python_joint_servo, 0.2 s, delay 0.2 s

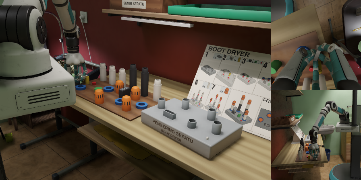R joints -62 58 77 0 45 29, 357 566 808, 0 0 -100, 84 54 0, 21, tips 0 -12 147, 25 -9 148, 9 13 147, -16 22 147, -12 -4 147. Torso joints 693. Base. Camera -1 -692 1254, 47 80 -37, 87 -50 1
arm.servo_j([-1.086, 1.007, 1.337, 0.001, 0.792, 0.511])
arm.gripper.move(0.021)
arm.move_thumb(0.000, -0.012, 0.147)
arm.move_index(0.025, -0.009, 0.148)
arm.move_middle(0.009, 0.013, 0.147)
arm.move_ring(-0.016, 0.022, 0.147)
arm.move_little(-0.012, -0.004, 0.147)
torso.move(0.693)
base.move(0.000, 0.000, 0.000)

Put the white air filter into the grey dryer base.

arm.servo_j([-1.086, 0.997, 1.342, 0.001, 0.797, 0.512])
arm.gripper.move(0.006)
arm.move_index(0.025, -0.007, 0.147)
arm.move_middle(0.008, 0.011, 0.147)
arm.move_ring(-0.015, 0.021, 0.147)
arm.move_little(-0.011, -0.003, 0.147)
